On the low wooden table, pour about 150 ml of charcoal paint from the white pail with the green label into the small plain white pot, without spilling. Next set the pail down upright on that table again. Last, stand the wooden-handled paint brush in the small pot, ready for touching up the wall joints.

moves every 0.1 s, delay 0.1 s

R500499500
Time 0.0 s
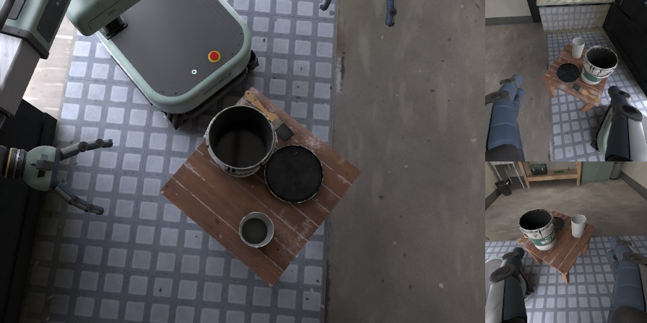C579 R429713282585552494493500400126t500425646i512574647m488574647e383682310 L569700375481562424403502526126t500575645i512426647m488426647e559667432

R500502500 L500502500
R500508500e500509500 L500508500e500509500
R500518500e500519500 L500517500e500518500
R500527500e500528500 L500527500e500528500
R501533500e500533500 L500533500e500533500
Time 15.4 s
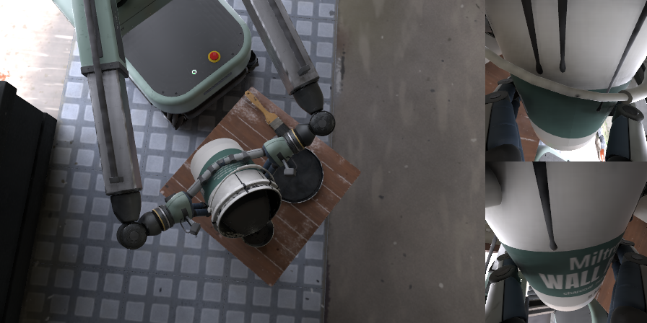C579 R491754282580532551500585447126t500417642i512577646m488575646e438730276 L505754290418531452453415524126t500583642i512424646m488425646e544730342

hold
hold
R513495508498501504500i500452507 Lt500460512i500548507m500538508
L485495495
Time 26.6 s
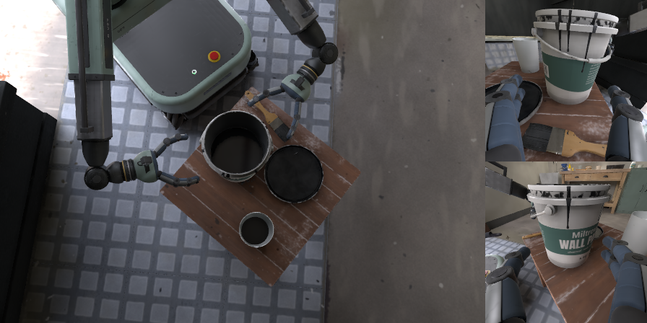C579 R468771305593524526529493405109t500436646i512562647m488563647e411749312 L528777337437516424423498563126t500575645i512426647m488426647e550756399

R490443522478482506500t500506500i500489500m500489500 L528489503504493498500
R497444527477481507500t500506500i500488500m500488500 L529488503505493498500
R504448530476480508500t500507500i500488498m500487498 L530488504505492498500
R511455533476480509500t500508500i500488494m500488494 L530488503506491497500
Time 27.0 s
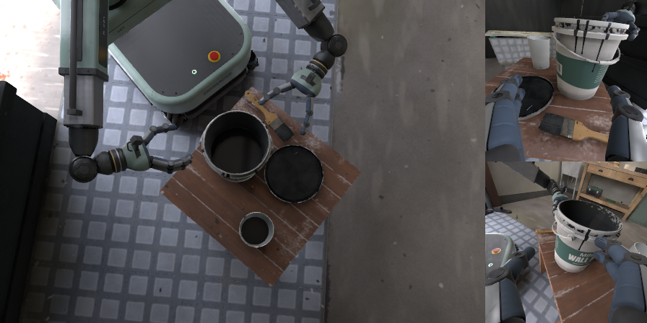C579 R464753312585538536547473416088t500444646i512549647m488549647e411728314 L537774338443521421418496558126t500575645i512426647m488426647e554752402

R518462534477479509500t500508500i500487487m500487487 L530488504506490497500
R524470535477479509500t500508499i500488486m500488486 L530488504507490497500
R528478535478479509500t500509495i500490490m500489490 L530488504507490497500
R531486535478478510500t500510491i500497496m500497496 L530488503507489496500
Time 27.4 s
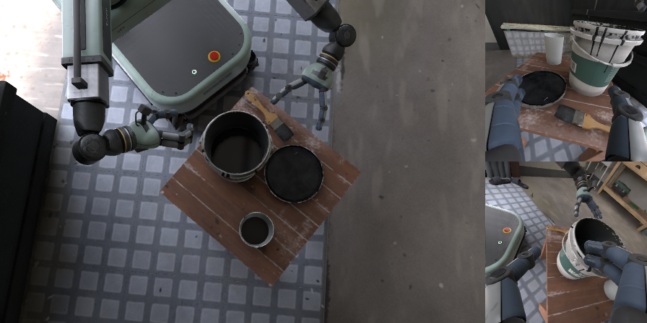C579 R470741325570558542570458442058t500455644i512530632m488530632e424706324 L548770340454530417412495547126t500575645i512426647m488426647e558743405

R533493535479478510500t500510488i500498499m500497499 L530488503507489496500
R536500534479478510500t500511489i500498500 L529488503507489496500
R538506533480478510500t500509493i500499500m500499500 L529487503507490497500
R540512533480477510500t500504502i500495499m500496499 L529488504506490497500
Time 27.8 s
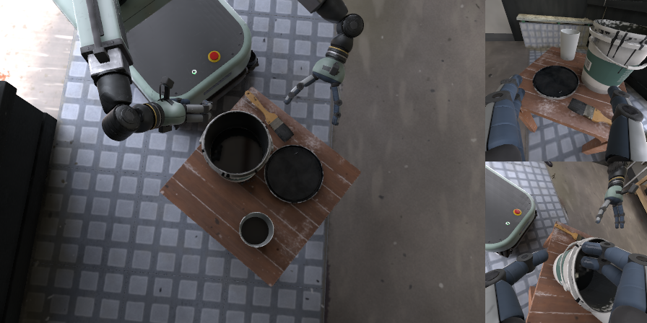C579 R479741335554573542584456467043t500468632i512528631m488528631e436699331 L557768341464537415407495537126t500575645i512426647m488426647e560738407

R540518532480477510500t500495504i500499500m500499500 L530487503506490497500
R541525532480476510500t500499498 L529488503506490497500
R541531530480476510500t500502496 L530488503506491497500
R541537529481476510500 L529488503506491497500
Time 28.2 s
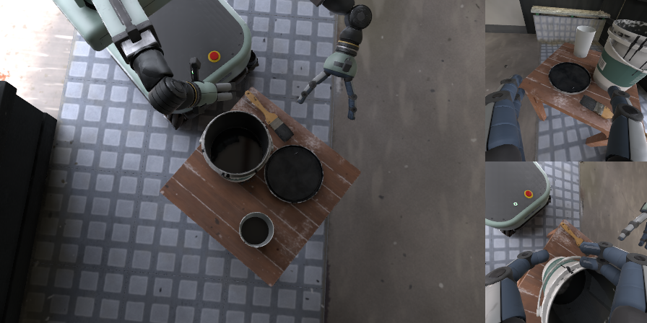C579 R491747345535587535593463500041t500468632i512527631m488526631e454697343 L566764342474544414404496527126t500575645i512426647m488426647e562732408

R540543528482476510500t500502499 L530488503505492497500
R538549526482476510500t500502500 L529488503505492497500
R536553523482476509500 L530488503505492497500
R533557520483476509500t500501500 L530488503505492498500
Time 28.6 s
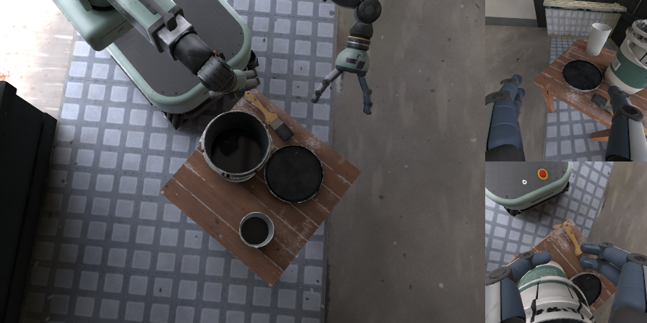C579 R505764354515596522591478535038t500471630i512527631m488527631e477705358 L577760343484551415401497517126t500575645i512426647m488426647e566725409

R529558517484477508500 L529488503505492498500
R523556513485479507500 L527489503504493498500
R518550510487481506500 L523490503504494498500
R512541507490485504500 L519492502503495498500
